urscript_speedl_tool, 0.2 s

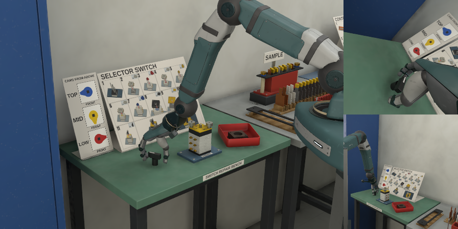R -54 731 1503, 4 100 8, -91 0 42, 59, tips 15 10 124, 24 84 126, 6 84 125. Base. Camera 757, 0 36 93, 100 0 0

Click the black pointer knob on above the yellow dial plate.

speedl(in_tool([0.000, 0.000, -0.020, 0.01, 0.10, 0.17]), a=5)
rq_move(97)
set_thumb([0.000, 0.000, 0.000])
set_index([0.000, 0.000, 0.000])
set_middle([0.000, 0.000, 0.000])
set_base([0.000, 0.000, 0.00])
